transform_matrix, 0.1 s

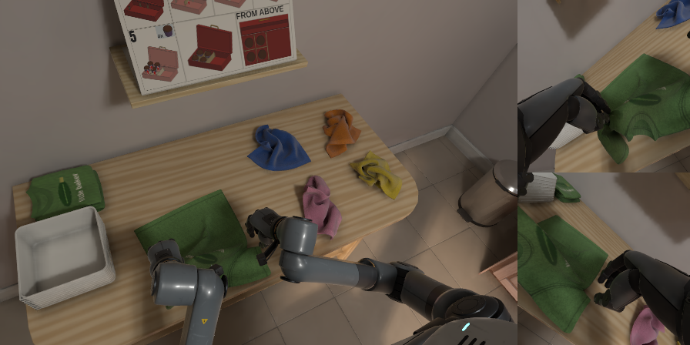R 491 -27 900, -1 0 -100, 100 8 -1, 20, tips 17 29 124, 25 65 125, 6 66 125, -14 66 121. L 498 204 925, 0 1 -100, -100 1 0, 0, tips 16 -44 121, 24 -57 124, 6 -56 124, -13 -52 121. Base. Camera 175 228 1757, 48 -33 -81, -45 -89 10
right matrix: -0.080 0.997 -0.010 0.491 0.997 0.080 0.002 -0.027 0.003 -0.009 -1.000 0.900; gripper: 0.020; thumb: 0.017 0.029 0.124; index: 0.025 0.065 0.125; middle: 0.006 0.066 0.125; ring: -0.014 0.066 0.121
left matrix: -0.009 -1.000 0.002 0.498 -1.000 0.009 0.007 0.204 -0.007 -0.002 -1.000 0.925; gripper: 0.000; thumb: 0.016 -0.044 0.121; index: 0.024 -0.057 0.124; middle: 0.006 -0.056 0.124; ring: -0.013 -0.052 0.121
base: 0.000 0.000 0.000

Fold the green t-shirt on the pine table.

right matrix: -0.071 0.997 -0.010 0.487 0.997 0.071 0.002 -0.019 0.003 -0.010 -1.000 0.886; gripper: 0.026; thumb: 0.017 0.028 0.124; index: 0.025 0.067 0.125; middle: 0.006 0.067 0.125; ring: -0.014 0.067 0.121
left matrix: -0.006 -1.000 0.005 0.496 -1.000 0.006 0.010 0.216 -0.010 -0.005 -1.000 0.913; thumb: 0.022 -0.073 0.105; index: 0.022 -0.037 0.115; middle: 0.006 -0.046 0.120
